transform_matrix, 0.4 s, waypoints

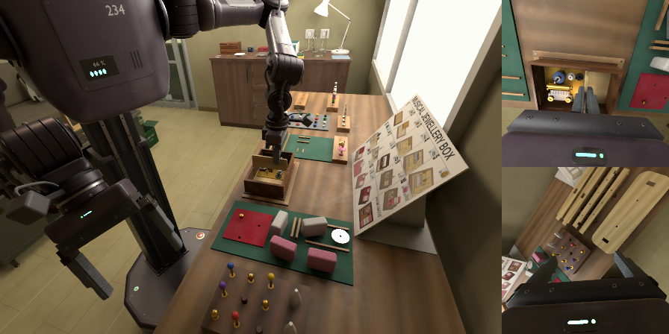R 439 -181 230, 56 7 -82, -36 -88 -32, 110. L 335 315 105, 0 0 -100, 39 -92 0, 4. Base. Camera 709 -211 550, -55 59 -59, 75 65 -5
right matrix: 0.745 -0.359 0.562 0.439 -0.473 -0.878 0.067 -0.181 0.469 -0.316 -0.825 0.230; gripper: 0.110
left matrix: 0.920 0.393 -0.001 0.335 0.393 -0.920 0.001 0.315 -0.001 -0.001 -1.000 0.105; gripper: 0.004
base: 0.000 0.000 0.000

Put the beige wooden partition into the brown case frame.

right matrix: 0.745 -0.359 0.562 0.439 -0.473 -0.878 0.067 -0.181 0.470 -0.316 -0.824 0.230
left matrix: 0.920 0.393 -0.001 0.335 0.393 -0.920 0.001 0.315 0.000 -0.001 -1.000 0.098; gripper: 0.000
